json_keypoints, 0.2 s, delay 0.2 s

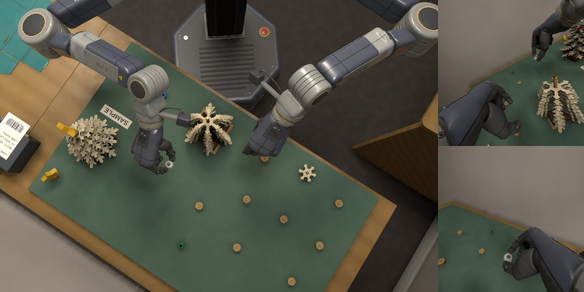R 566 -204 181, 29 31 -91, 81 -59 6, 8, tips 15 30 124, 15 62 126, 7 44 69, -10 41 61, -22 40 55. L 521 12 193, -6 -18 -98, -85 53 -4, 25, tips 15 -19 124, 15 -74 126, 6 -44 74, -10 -40 66, -21 -39 60. Base. Camera 651 -78 1173, -12 1 -99, 7 100 0
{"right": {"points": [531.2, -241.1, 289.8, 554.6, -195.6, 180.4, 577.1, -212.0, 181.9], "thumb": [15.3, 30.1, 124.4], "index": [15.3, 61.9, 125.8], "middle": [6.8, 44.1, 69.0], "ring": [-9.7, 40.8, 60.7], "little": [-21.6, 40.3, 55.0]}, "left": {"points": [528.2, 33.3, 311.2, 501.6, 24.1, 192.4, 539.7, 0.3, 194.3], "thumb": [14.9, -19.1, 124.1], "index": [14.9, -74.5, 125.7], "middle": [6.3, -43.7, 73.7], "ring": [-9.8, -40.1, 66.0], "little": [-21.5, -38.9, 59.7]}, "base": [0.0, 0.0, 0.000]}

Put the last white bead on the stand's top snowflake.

{"right": {"points": [470.3, -195.2, 344.6, 491.7, -149.1, 235.4, 509.0, -159.1, 236.4], "thumb": [17.3, 36.1, 123.4], "index": [16.4, 57.0, 124.1], "middle": [6.7, 44.0, 69.6], "ring": [-9.8, 40.4, 61.2], "little": [-21.4, 40.3, 54.9]}, "left": {"points": [556.1, 103.8, 259.6, 535.3, 100.9, 139.3, 575.2, 80.4, 141.3], "thumb": [14.6, -18.8, 124.1], "index": [14.8, -74.2, 125.7], "middle": [6.3, -43.9, 73.9], "ring": [-9.9, -39.9, 65.5], "little": [-21.6, -38.9, 59.5]}, "base": [-0.1, -0.2, 0.001]}
